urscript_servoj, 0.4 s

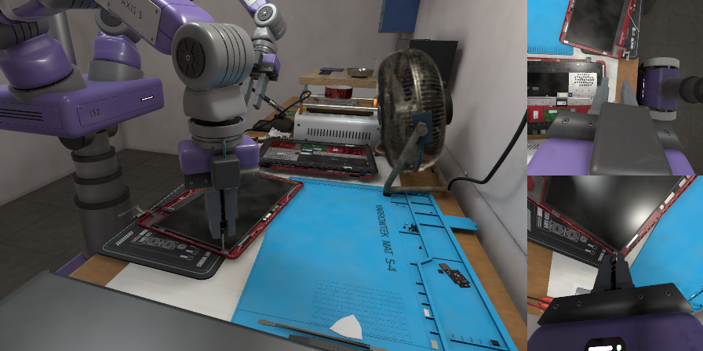R joints 16 69 -16 42 -4 63 35, 595 -382 53, 0 0 -100, 81 59 0, 10. L joints 16 51 29 91 -11 44 -84, 501 20 146, -5 -57 -82, -100 9 0, 24. Torso joints 204. Camera 754 -728 298, -25 88 -41, 96 28 2
servoj([0.2712, 1.1980, -0.2746, 0.7285, -0.0765, 1.1025, 0.6140]) # right
rq_move(228) # right
servoj([0.2879, 0.8985, 0.5059, 1.5931, -0.1910, 0.7690, -1.4603]) # left
rq_move(189) # left
set_torso([0.204])

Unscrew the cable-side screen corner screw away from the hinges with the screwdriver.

servoj([0.2912, 1.2070, -0.2260, 0.7204, -0.1262, 1.0990, 0.3456]) # right
rq_move(255) # right
servoj([0.2855, 0.9012, 0.5048, 1.5881, -0.1913, 0.7717, -1.4591]) # left
